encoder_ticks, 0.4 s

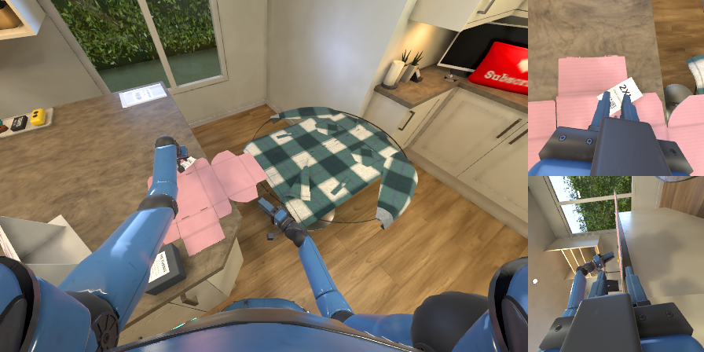R joints -12 -4 79 113 -36 -32, 535 8 923, 70 71 1, 6 -5 -100, 35. L joints 16 47 44 0 -61 0, 772 417 963, 48 14 -86, 28 -96 0, 22. Torso joints 743. Base. Head 0 52. Camera 106 -1 1663, 62 0 -78, 0 -100 0
1908,1997,2946,3334,1636,1679,35,2233,2583,2548,2048,1355,2048,22,743,0,0,2048,2049,2634

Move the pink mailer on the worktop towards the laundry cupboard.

1892,1990,2929,3409,1672,1660,35,2233,2583,2549,2048,1355,2048,22,743,0,0,2048,2048,2634
